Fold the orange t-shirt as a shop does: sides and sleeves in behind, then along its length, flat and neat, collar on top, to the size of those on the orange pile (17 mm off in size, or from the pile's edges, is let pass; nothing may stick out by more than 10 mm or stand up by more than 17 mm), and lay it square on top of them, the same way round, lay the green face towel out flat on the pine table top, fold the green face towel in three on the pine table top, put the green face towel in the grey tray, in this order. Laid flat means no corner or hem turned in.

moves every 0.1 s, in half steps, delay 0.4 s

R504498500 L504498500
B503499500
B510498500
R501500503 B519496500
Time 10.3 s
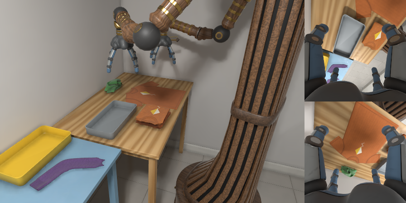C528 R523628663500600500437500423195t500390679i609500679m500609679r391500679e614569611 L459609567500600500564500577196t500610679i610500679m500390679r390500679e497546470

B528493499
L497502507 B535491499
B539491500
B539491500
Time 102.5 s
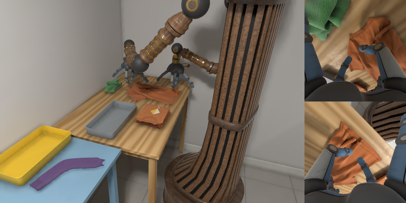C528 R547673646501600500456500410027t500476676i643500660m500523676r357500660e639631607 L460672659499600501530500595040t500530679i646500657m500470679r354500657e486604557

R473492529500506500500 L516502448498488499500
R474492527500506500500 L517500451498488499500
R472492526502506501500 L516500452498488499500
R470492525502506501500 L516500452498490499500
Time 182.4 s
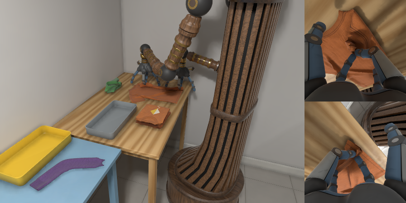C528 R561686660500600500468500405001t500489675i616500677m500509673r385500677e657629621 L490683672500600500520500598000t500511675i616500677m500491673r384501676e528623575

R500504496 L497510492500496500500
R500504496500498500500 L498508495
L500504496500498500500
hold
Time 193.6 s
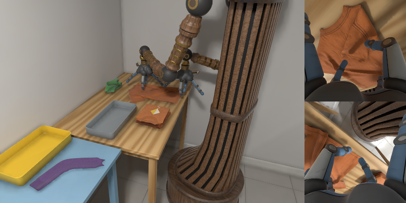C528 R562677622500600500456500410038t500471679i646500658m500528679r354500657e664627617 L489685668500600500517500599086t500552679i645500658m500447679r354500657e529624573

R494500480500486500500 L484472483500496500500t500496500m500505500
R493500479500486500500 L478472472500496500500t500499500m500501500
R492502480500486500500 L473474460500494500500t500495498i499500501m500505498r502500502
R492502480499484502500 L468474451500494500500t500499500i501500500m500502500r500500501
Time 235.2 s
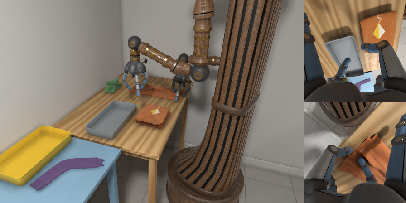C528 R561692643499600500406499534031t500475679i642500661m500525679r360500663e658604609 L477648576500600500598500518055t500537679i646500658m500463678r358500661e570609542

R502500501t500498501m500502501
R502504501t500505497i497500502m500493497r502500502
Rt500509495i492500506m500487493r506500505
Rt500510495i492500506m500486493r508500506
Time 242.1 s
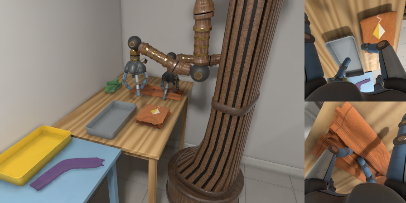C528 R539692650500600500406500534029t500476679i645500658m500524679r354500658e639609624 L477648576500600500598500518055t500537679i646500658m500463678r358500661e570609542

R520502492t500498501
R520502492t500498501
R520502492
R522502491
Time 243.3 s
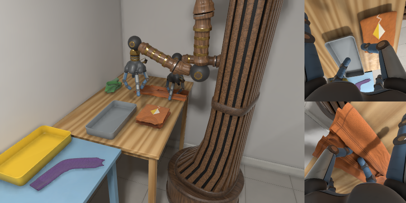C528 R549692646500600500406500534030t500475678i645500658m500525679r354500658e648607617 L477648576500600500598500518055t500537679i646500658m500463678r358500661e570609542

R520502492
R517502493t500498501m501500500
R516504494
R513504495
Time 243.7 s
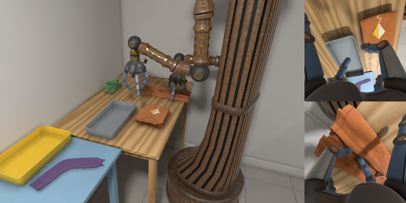C528 R553692645499600500406499534030t500475679i645500658m500524679r354500658e651607614 L477648576501600500598500518055t500537679i646500658m500463678r358500661e570609542

R511502496m500501499
hold
Rt500498500
hold
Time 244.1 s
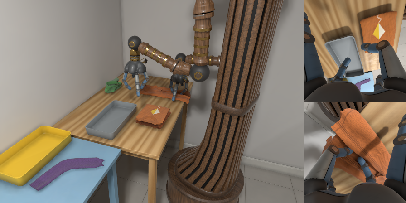C528 R556691644500600500406500534029t500476679i645500658m500524679r354500658e654606612 L477648576500600500598500518055t500537679i646500658m500463678r358500661e570609542

hold
hold
Rt500498501m500500501
Rt500499500m500499500
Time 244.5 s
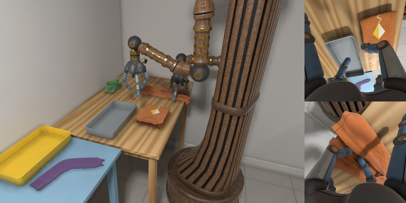C528 R557692644500600500406500534030t500476679i645500658m500525678r354500658e655605612 L477648576500600500598500518055t500537679i646500658m500463678r358500661e570609542

Rt500504499i499500501m500495498r502500501
Rt500506497i494500505m500492496r507500506
Rt500505498i491500508r508500506
Rt500502499i491500507m500497499r508500506
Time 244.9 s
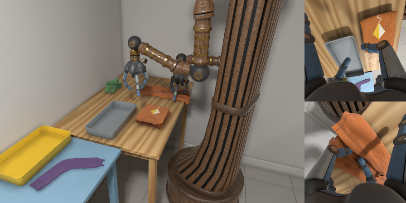C528 R557692644500600500406500534030t500475679i645500658m500525679r354500658e655605612 L477648576500600500598500518055t500537679i646500658m500463678r358500661e570609542

Rt500499501i493500505m500501501r508500506
Rt500498501m500503502r508500505
Rt500498501r505500504
Ri499500500m500503501r501500500
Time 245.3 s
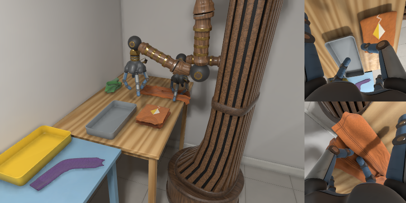C528 R557692644500600500406500534019t500480676i640500663m500519676r360500662e655605612 L477648576500600500598500518055t500537679i646500658m500463678r358500661e570609542

Rt500499501i502500498r496500497
Rt500499501i504500497m500502501r494500496
Ri506500496r493500496
Ri505500496m500502501r495500496
R503492499t500499501i504500497r497500497
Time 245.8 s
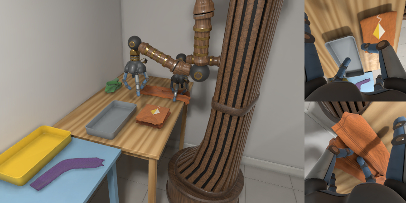C528 R557692644500600500406500534022t500479677i633500668m500520677r369500669e655605612 L477648576500600500598500518055t500537679i646500658m500463678r358500661e570609542

R503480499i504500497r496500497
R503468499
R502460501t500498500i505500496m500502501r492500493
R502454501r492500493
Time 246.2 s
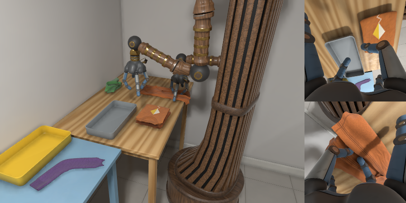C528 R557692644500600500406500534024t500479678i638500664m500522678r360500663e655605612 L477648576500600500598500518055t500537679i646500658m500463678r358500661e570609542

R503450499t500498500i503500497r495500496
R501450498r495500496
R500454500
R502460501
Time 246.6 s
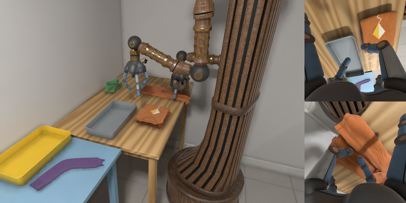C528 R557685644500600500406500534026t500477679i643500660m500523678r360500662e656605611 L477648576500600500598500518055t500537679i646500658m500463678r358500661e570609542

R502466501
R503478499
hold
hold
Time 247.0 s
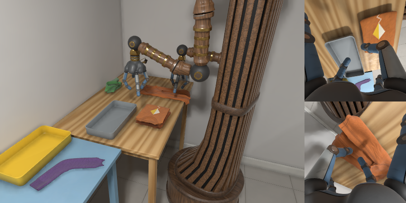C528 R557675644500600500406500534029t500475679i646500658m500525679r355500658e656605611 L477648576500600500598500518055t500537679i646500658m500463678r358500661e570609542

hold
hold
B496502500
B485506500
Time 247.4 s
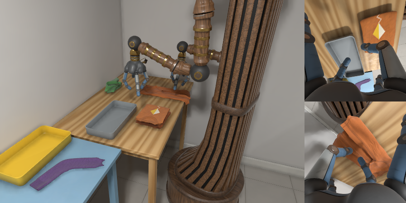C528 R557670644500600500406500534029t500475679i646500657m500525679r356500659e656605611 L477648576500600500598500518055t500537679i646500658m500463678r358500661e570609542

B470512501
B458517501
B451520501
R503496493 B449521501
B453519501
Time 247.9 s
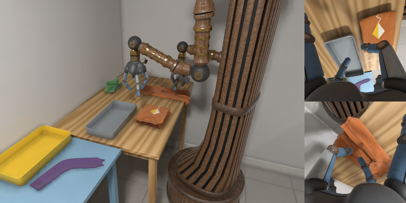C528 R557670643500600500406500534029t500475679i646500657m500525679r356500659e657605609 L477648576501600500598499518055t500537679i646500657m500463678r358500661e571609540

R495502506 B462515501
B475510500
B490504500
hold
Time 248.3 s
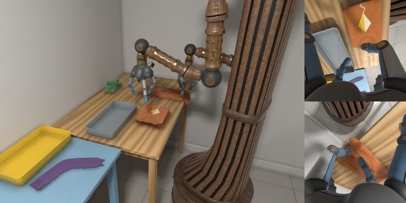C528 R569669621500600500406500534029t500475679i646500657m500525679r356500659e668605589 L490648553500600500598500518055t500537679i646500657m500463678r358500661e582609520

hold
hold
hold
hold
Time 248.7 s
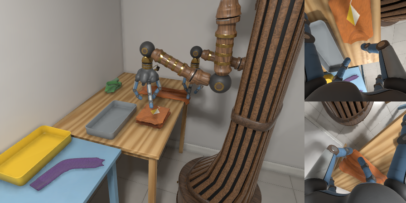C528 R575669609500600500406499534030t500475679i646500657m500525679r356500659e674605578 L496648541500600501598500518055t500537679i646500657m500463678r358500661e588609509

hold
hold
hold
hold
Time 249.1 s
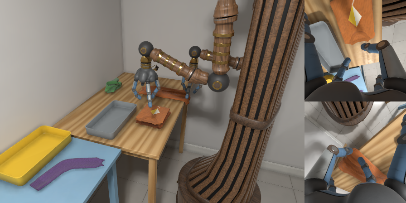C528 R574670611500600500406500534030t500475679i646500657m500525679r356500659e673605579 L494648544501600500598499518055t500537679i646500657m500463678r358500661e588609509

hold
Rt500490504i496500504m500510504r502500502
Rt500468508i485500511m500536508r510500508
Rt500436505i473500518m500554507r523500515
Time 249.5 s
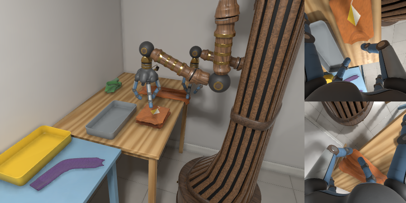C528 R575670610500600500406500534030t500475679i646500657m500525679r356500659e673605578 L495648542500600500598500518055t500537679i646500657m500463678r358500661e588609509

Rt500434498i473500516m500566497r529500516
Ri478500511m500551493r521500510
Rt500476493m500533492
Rt500488496r504500500
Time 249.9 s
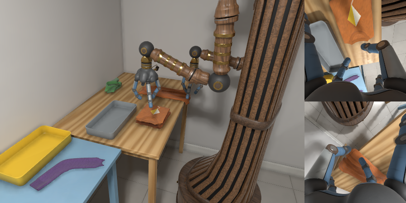C528 R575670610500600500406500534054t500463683i641500662m500537683r359500662e673605578 L495648543500600500598500518055t500537679i646500657m500463678r358500661e588609509

Rt500494498
Rt500496499
Rt500503500i497500500m500499500r502500500
R506500501501498503500t500503500r502500500
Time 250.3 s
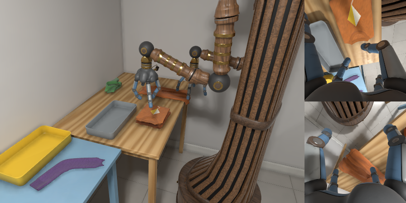C528 R574670610500600500406500534181t500399682i614500678m500600682r388500679e673605578 L495648543500600500598500518055t500537679i646500657m500463678r358500661e588609509

R510500503503496504500t500502500i499500500
R512500503504496506500i499500500r501500500
R513502504505494509500t500504501i493500502m500493502r507500502
R516502503506494510500t500503500i496500500m500497500r503500500
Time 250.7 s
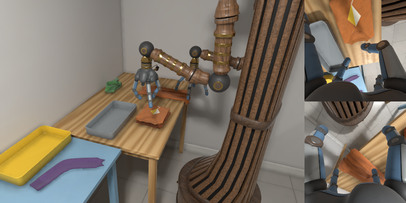C528 R574670610500600500406500534195t500390679i609500679m500609679r391500679e673605578 L495648543500600500598500518055t500537679i646500657m500463678r358500661e588609509

R516502503506494510500t500504499i496500499m500497499r504500499
R517504506506492510500t500503500i498500499m500499499r502500499
R517504506508492511500t500503500i497500499m500497499r503500499
R519504507508492511500t500503500i495500500m500496500r504500500
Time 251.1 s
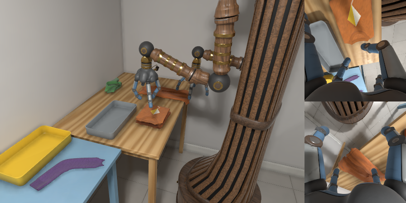C528 R576670611495600502405495530193t500393679i606500679m500606680r394500679e678604576 L495648543501600500598500518055t500537679i646500657m500463678r358500661e588609509

R519504507507490512500t500503500i495500500m500496500r505500500
R521506508509490513500t500503500i495500500m500496500r505500500
R521506508509490513500t500505500i495500500m500496500r505500500
R521506508509490513500t500503500i495500500m500496500r505500500
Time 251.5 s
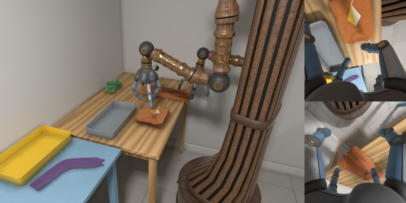C528 R579671612489599506404488525185t500398679i601500679m500602679r399500679e686600572 L495648543501600500598500518055t500537679i646500657m500463678r358500661e588609509

R521508508509490513500t500504500i495500500m500496500r505500500
R519508507510488516500i496500500m500496500r504500500
R518508509510488516500t500504500i496500500m500496500r504500500
R518510509510488516500i496500500m500496500r504500500
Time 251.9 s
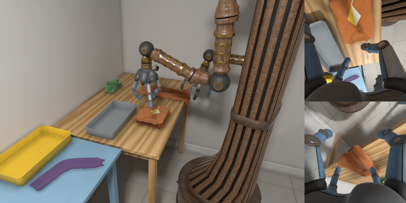C528 R583672615478597511404476515174t500403679i594500679m500596679r405500679e695596569 L495648543501600500598500518055t500537679i646500657m500463678r358500661e588609509

R516510508510488516500t500505500i495500500m500496500r505500500
R516512508510488516500i496500500m500496500r505500500
R515512510510488516500t500505500i495500500m500496500r505500500
R513512511510488516500i496500500m500496500r504500500
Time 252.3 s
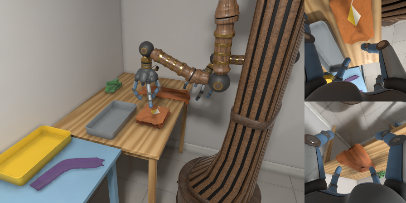C528 R586674617466593515406465505165t500407679i589500679m500592679r411500679e705591568 L495648543501600500598500518055t500537679i646500657m500463678r358500661e588609509

R511512510510488516500t500504500i495500500m500496500r505500500
R510512511512490517500i496500500m500496500
R508512511515492516500t500505500i495500500m500495500r505500500
R509514509515494516500i496500500m500495500r504500500
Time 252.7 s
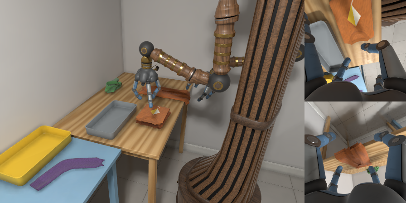C528 R589676619454587518411454493155t500413679i584500679m500587679r416500679e714586570 L495648543500600500598500518055t500537679i646500657m500463678r358500661e588609509

R505514507515494516500t500505500i495500500m500495500r505500500
R507516508515494514500t500508500i495500500m500495500r504500500
R506516510515494514500t500504500i495500500m500495500r505500500
R506518510515494516500i496500500m500495500r504500500
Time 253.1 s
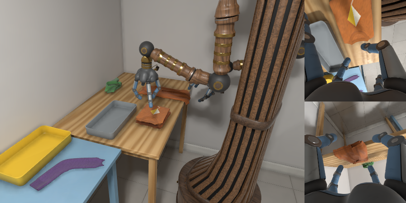C528 R591679622442579522419445481146t500417679i579500679m500582679r421500679e721582574 L495648543500600500598500518055t500537679i646500657m500463678r358500661e588609509

R507518508513494515500t500503500i496500500m500495500r505500500
R507518508514496513500t500504500i496500500m500495500r504500500
R505518507514496513500t500506500i495500500m500495500r505500500
R504518506514494513500t500505500i495500500m500495500r505500500
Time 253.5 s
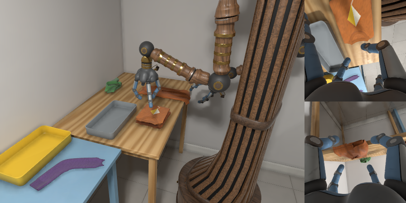C528 R591682624434570526425440472133t500424679i574500679m500577679r426500679e723581575 L495648543500600500598500518055t500537679i646500657m500463678r358500661e588609509

R504518506512494512500t500505500i495500500m500495500r505500500
R505518509512496512500t500505500i496500500m500495500r504500500
R505516509512496512500t500505500i495500500m500495500r504500500
R505516504510496511500t500505500i496500500m500495500r504500500
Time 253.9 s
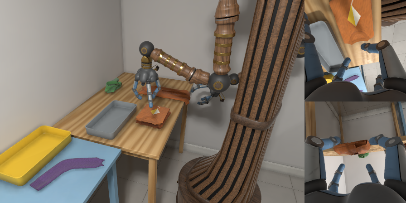C528 R592686626424558531435435461122t500429679i569500679m500571679r431500679e722582575 L495648543500600500598500518055t500537679i646500657m500463678r358500661e588609509

R503516504510496511500t500505500i495500500m500495500r505500500
R502514505509496509500t500506500i495500500m500495500r505500500
R505514504509496509500t500506500i495500500m500495500r505500500
R503514504509496509500t500505500i496500500m500495500r504500500
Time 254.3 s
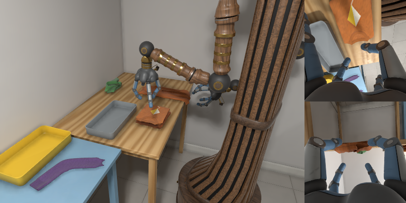C528 R593690628418547532443433453110t500435679i563500679m500565679r437500679e719584576 L495648543500600500598500518055t500537679i646500657m500463678r358500661e588609509

R503512504507496508500t500503499i497500499m500496499r504500499
R503510504506498505500t500507498i491500498m500490498r509500498
R502510501505498504500t500503500i497500500m500496500r503500500
R502506501503498504500t500502500i497500500m500497500r503500500
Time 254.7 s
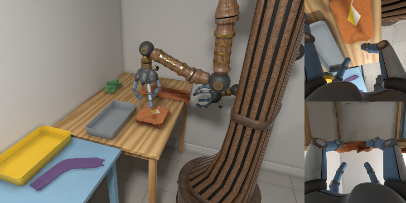C528 R593692629414539532449432447099t500441679i558500679m500560679r441500679e715587577 L495648543500600500598500518055t500537679i646500657m500463678r358500661e588609509

Rt500499501i502500501m500501501r498500501
Ri501500501r499500501
hold
hold
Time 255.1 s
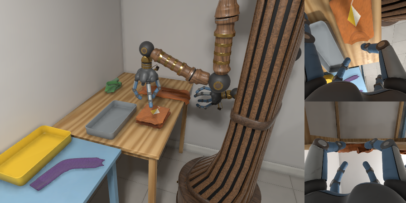C528 R593695630411532532455433441083t500448678i551500678m500551678r449500678e712590579 L495648543500600500598500518055t500537679i646500657m500463678r358500661e588609509

hold
R499500497
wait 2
Rt500498500i501500500m500502500r499500500
R497500501i502500500r498500500
R495500502
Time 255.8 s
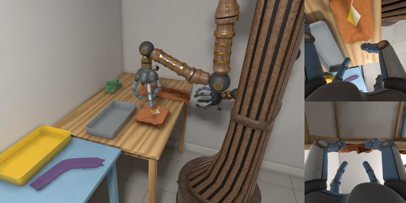C528 R593695630410531532456433441086t500447679i553500679m500553679r447500679e712590579 L495648543500600500598500518055t500537679i646500657m500463678r358500661e588609509

R494502504t500496500i504500500m500504500r496500500
R492502503t500499500i501500500m500501500r499500500
R489502504t500495500i505500500m500505500r495500500
R491502505
R491502505t500498500i503500500m500503500r497500500
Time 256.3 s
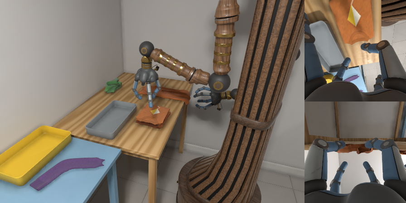C528 R593695630410531532456433441089t500446679i554500679m500554679r446500679e711591579 L495648543500600500598500518055t500537679i646500657m500463678r358500661e588609509

R492502503t500496500i505500500m500505500r495500500
R492500503
R492500503t500499500i501500500m499500500r499500500
R489502504t500497500i503500500m500503500r497500500
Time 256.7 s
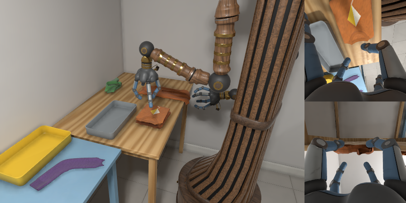C528 R590696631410531532456433441098t500441679i558500679m500558679r442500679e709592580 L495648543500600500598500518055t500537679i646500657m500463678r358500661e588609509

R489502504500502500500
R489500504m500503500
R492500503
R492500503
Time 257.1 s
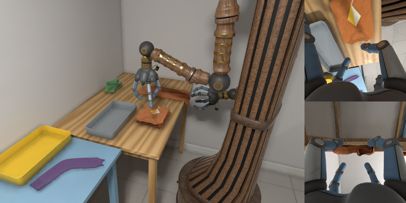C528 R588696632410531532456433441105t500438679i562500679m500562679r438500679e708593581 L495648543500600500598500518055t500537679i646500657m500463678r358500661e588609509

R492500503
R489500504
R489500504
R490498502
